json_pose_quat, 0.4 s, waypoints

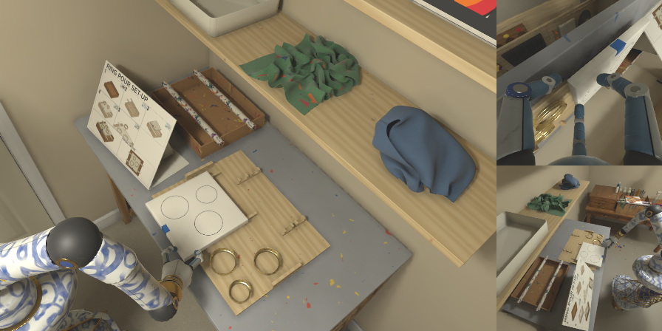R 509 -138 52, 58 56 -59, 43 40 81, 62, tips 0 -39 147, 34 19 147, -34 20 147. Base. Camera 263 -623 1185, 44 45 -78, 78 -63 8
{"arm": {"position": [0.509, -0.138, 0.052], "rotation": [0.175, 0.354, 0.819, 0.416], "gripper": 0.062, "thumb": [0.000, -0.039, 0.147], "index": [0.034, 0.019, 0.147], "middle": [-0.034, 0.020, 0.147]}, "base": [0.000, 0.000, 0.000]}

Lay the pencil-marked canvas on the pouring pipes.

{"arm": {"position": [0.530, -0.119, 0.045], "rotation": [0.175, 0.355, 0.819, 0.415]}}
